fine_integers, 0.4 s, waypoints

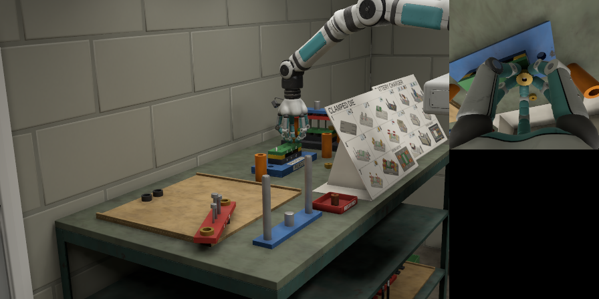R 743 -182 89, 0 -1 -100, -96 -29 0, 27, tips 0 -22 145, 22 -5 146, 13 18 145, -12 17 145, -20 -6 145. Base. Camera -247 1588 544, 58 -78 -23, -81 -58 -4
74290,-18214,8898,25228,-18623,19,2721,0,-2184,14523,2166,-543,14578,1268,1789,14548,-1222,1713,14489,-2009,-625,14517,0,0,0

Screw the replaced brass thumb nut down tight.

74312,-18208,9073,30662,-6551,32,3466,0,-2533,14641,2480,-804,14617,1503,2018,14635,-1426,2018,14532,-2479,-808,14627,0,-4,-2
